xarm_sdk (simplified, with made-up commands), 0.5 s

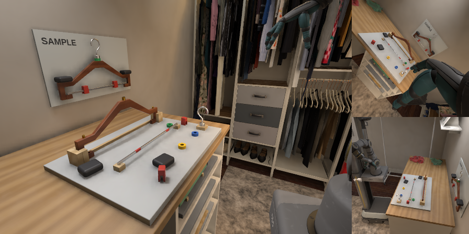R 161 -359 1190, 0 0 -100, 100 0 0, 81, tips 13 -10 103, 18 89 104, 3 90 105. Base. Camera 257 282 1166, 35 -88 -33, -93 -37 0
arm.set_servo_cartesian([160.9, -358.9, 1190.5, 179.8, 0.1, 90.0])
arm.set_gripper_position(850)
arm.move_thumb(12.6, -10.3, 103.3)
arm.move_index(17.8, 89.0, 104.3)
arm.move_middle(3.4, 89.6, 105.3)
base.move(0.0, 0.0, 0.0)

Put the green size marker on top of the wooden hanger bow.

arm.set_servo_cartesian([161.4, -361.0, 1189.7, 179.9, 0.0, 90.0])
base.move(32.1, -126.4, -5.2)
